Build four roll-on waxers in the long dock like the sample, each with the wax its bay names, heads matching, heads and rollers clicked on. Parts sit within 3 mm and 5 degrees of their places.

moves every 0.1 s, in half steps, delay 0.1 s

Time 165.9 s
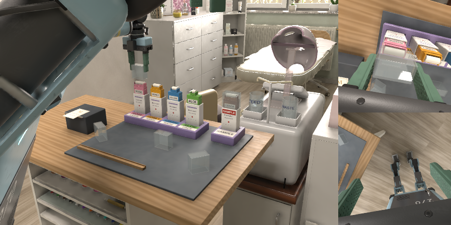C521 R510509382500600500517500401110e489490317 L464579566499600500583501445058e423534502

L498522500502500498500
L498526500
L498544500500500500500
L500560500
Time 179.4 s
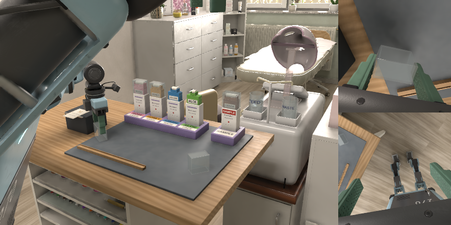C521 R510509382500600500517500401110e489490317 L429622521500600499547499412058e361565486

L514412501500498500500e513480515
L532406503500494500500
L551412505500492500500
L567418508500490500500
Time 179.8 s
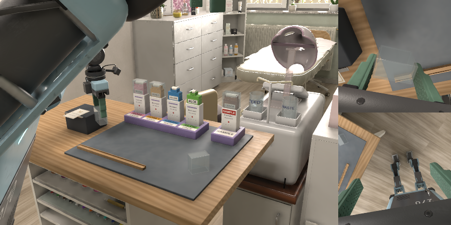C521 R510509382500600500517500401110e489490317 L434602521500600499550499413058e367560491

L575422509500488502500
L579428509500486502500
L581434509500486500500
L589452510500486500500
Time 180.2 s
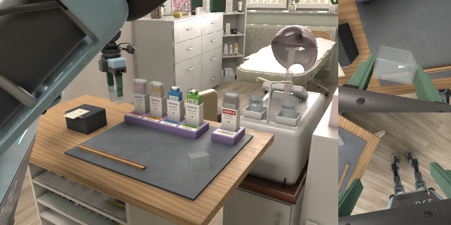C521 R510509382500600500517500401110e489490317 L450585524499600499558500418058e384552500

L597470511500486500500
L604486513500484500500
L606496512502482500500
L608502512502482500500
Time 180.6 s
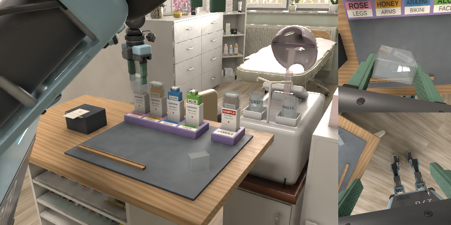C521 R510509382500600500517500401110e489490317 L469579526499600499566500425058e399544503

L607502510500484498500e600466495
L606500512502484498500e605472488
L604502513502484500500e610476478
L599500511500484498500e611478466
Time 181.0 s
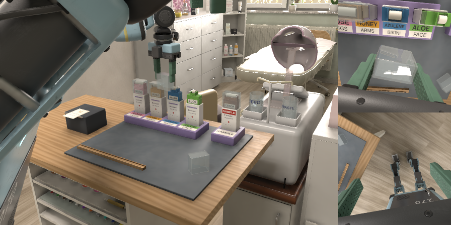C521 R510510382499600499517500401110e489491317 L492579529498600500575501434058e422536502

L589504512500486500500e613488458
L573500509502488500500
L551502507502492500500
L527500506502496498500
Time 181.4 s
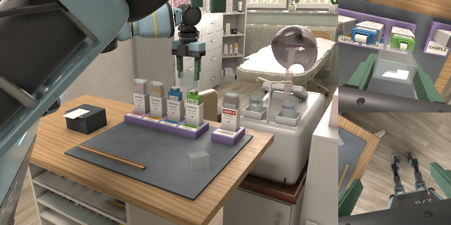C521 R510510382499600500517500401110e489490317 L512579532498600500582501443058e447532494

L508502503
hold
hold
L500508500
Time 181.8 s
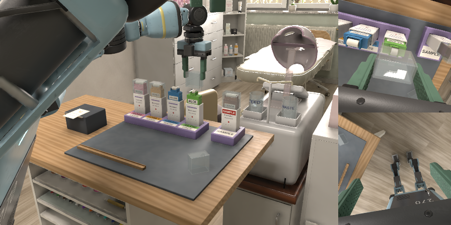C521 R510509382500600500517500401110e489490317 L515579532499600500583501445058e451532491

L500516500
L498522500
L498528500
L500544500
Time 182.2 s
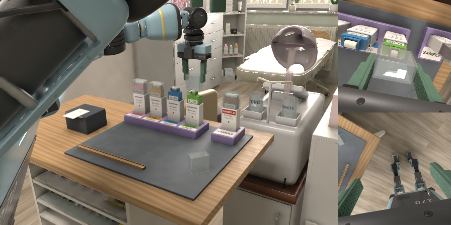C521 R510509382500600500517500401110e489490317 L515583532499600500583501444058e450534492

L500558500
L500552500e496510502
L500534500
L500512500
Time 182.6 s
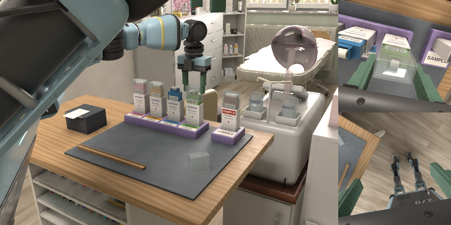C521 R510509382500600500517500401110e489490317 L515593532499600501583501444058e450537492

hold
L500500500
hold
L500500500500500500508
hold
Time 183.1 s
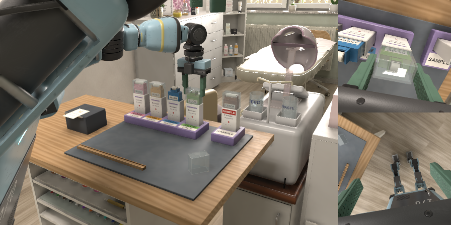C521 R510509382500600500517500401110e489490317 L515594532499600500583501444058e450537493

hold
hold
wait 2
L500484500
L500466500
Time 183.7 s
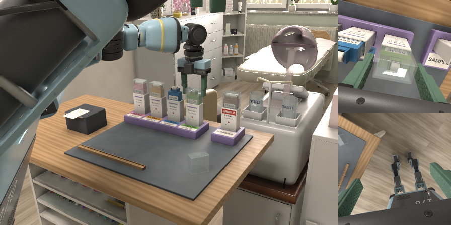C521 R510509382500600500517500401110e489490317 L515594532499600500583501444066e450536493

L502460500
L502466498
L499480486500496500500
L499494470500488500506
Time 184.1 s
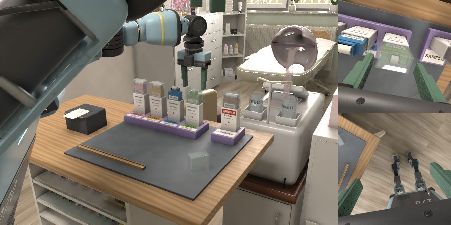C521 R510509382500600500517500401110e489490317 L515587532499600500583501444066e450534492

L497500442500478500500
L496500416500470500500
L495500400500464500500
L496500394498462500500
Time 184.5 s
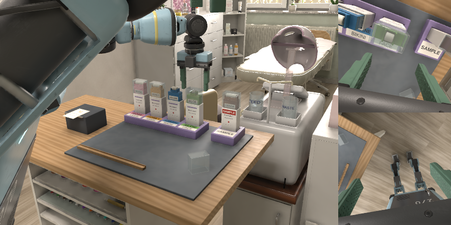C521 R510509382499600500517500401110e489490317 L515586520499600501591501458072e442532496

L496502392498462500500e483500508
L496504390498460500500e492500503
L494518394498462500500e500500500
L497536400498464500500e508504497
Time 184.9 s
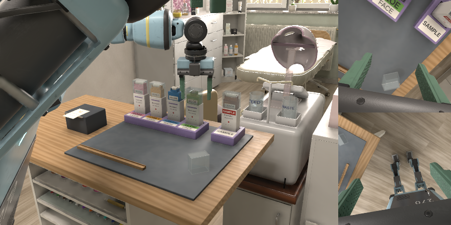C521 R510509382499600500517500401110e489490317 L514587494500600501599500490072e438531497

L496558410500466502500e516512495
L497570418500470500500
L499576420498472500500
L497576424498472500500e533502485
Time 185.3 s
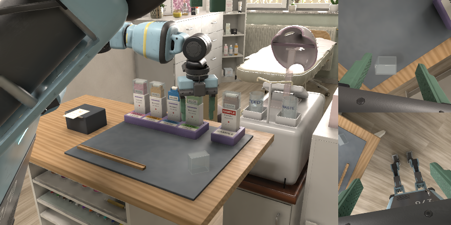C521 R510509382500600500517500401110e489490317 L514600474499600501599501514072e443534496

L498562438500476500500
L498544454500484500500
L498526476498492498500e513500493
L499508492
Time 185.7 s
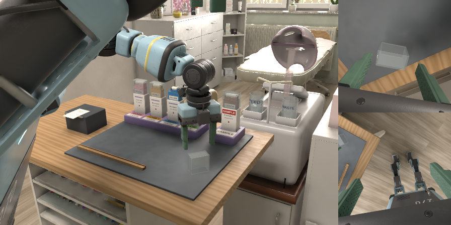C521 R510509382500600500517500401110e489490317 L513613462499600501596501529072e448533493

L500498500500500500500
hold
L500504500
L500530502
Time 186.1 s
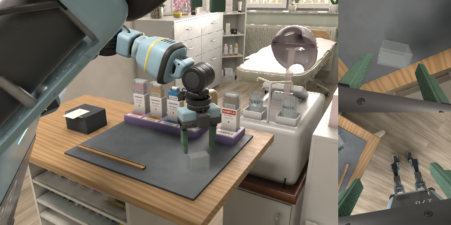C521 R510509382500600500517500401110e489490317 L513613461499600501596500529072e449533493

L500556502e519508490
L500550502e515498491
L502524500e508500495
hold
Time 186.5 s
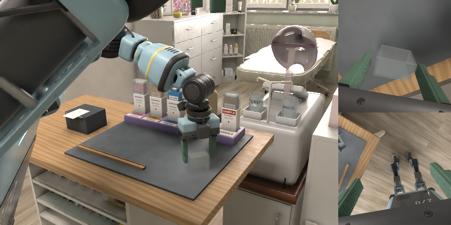C521 R510509382499600500517500401110e489490317 L513622462499600501596501529072e451534491

hold
L500498500500498500484
L500500500
hold
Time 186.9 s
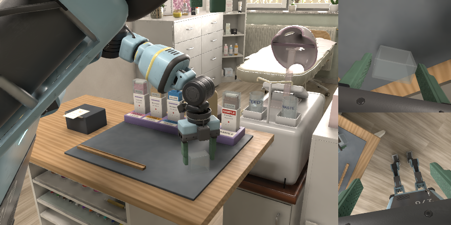C521 R510509382500600500517500401110e489490317 L513622462499600501595500530072e452534491

hold
hold
hold
hold
hold
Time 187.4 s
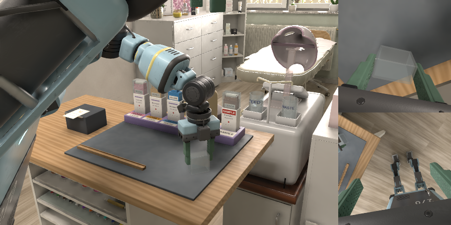C521 R510509382500600500517500401110e489490317 L513622462499600501595501530058e452534491

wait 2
L500486500
L498468504500502500500
L496444518500506500500
L493426537500512500500
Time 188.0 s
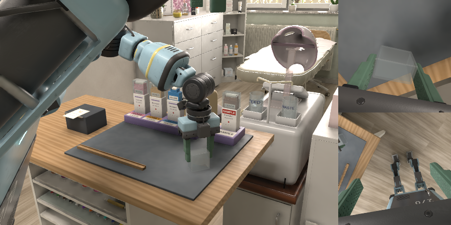C521 R510509382500600500517500401110e489490317 L513619462499600501596500529058e451533492

L491422553500516500500
L490426563500520500500
L488428567500520500500
L488428569500520500500
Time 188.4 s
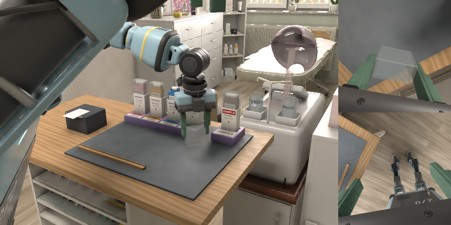C521 R510509382500600500517500401110e489490317 L511603473499600501598500518058e441528495

L488430569500522500500e463498513
L488430571500522502500
L489436575500522502500
L487444577502524500500
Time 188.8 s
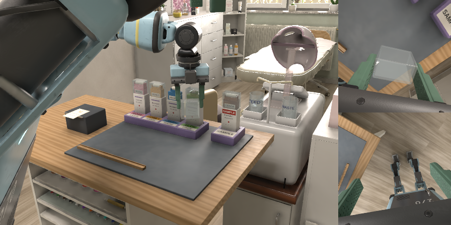C521 R510509382500600500517500401110e489490317 L508585490499600500600501500058e432526498

L486462586502528500500
L484478594500530500500
L483492598500530500500
L483498598502530500500
